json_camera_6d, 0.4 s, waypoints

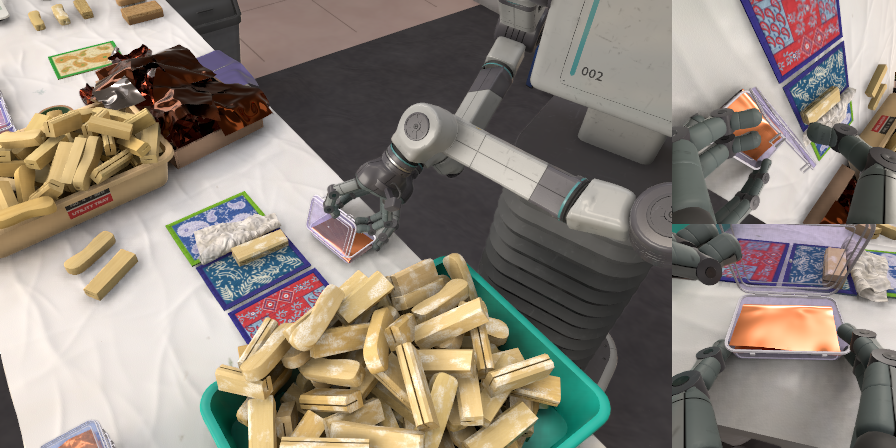R 43 3 1130, -65 76 -5, -70 -57 43, 108, tips 0 -61 147, 12 60 149, -12 68 147. L 17 -3 1025, -57 66 49, -81 -37 -45, 39, tips 0 29 130, 12 -27 131, -12 -28 131. Camera 1641, 1 -69 -72
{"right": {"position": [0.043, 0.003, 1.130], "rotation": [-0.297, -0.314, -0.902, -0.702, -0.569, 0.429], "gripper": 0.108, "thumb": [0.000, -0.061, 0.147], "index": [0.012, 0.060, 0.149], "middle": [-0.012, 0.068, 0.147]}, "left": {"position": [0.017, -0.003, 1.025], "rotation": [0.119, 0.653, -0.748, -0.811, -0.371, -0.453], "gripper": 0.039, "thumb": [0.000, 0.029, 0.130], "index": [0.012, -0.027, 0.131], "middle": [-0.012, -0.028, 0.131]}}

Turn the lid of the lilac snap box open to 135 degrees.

{"right": {"position": [0.044, 0.007, 1.135], "rotation": [-0.314, -0.312, -0.897, -0.703, -0.559, 0.440], "gripper": 0.093, "thumb": [0.000, -0.045, 0.149], "index": [0.012, 0.055, 0.150], "middle": [-0.012, 0.043, 0.151]}, "left": {"position": [-0.001, 0.002, 1.006], "rotation": [0.143, 0.619, -0.772, -0.777, -0.413, -0.475], "gripper": 0.039, "thumb": [0.000, 0.030, 0.130], "index": [0.012, -0.028, 0.131], "middle": [-0.012, -0.029, 0.131]}}
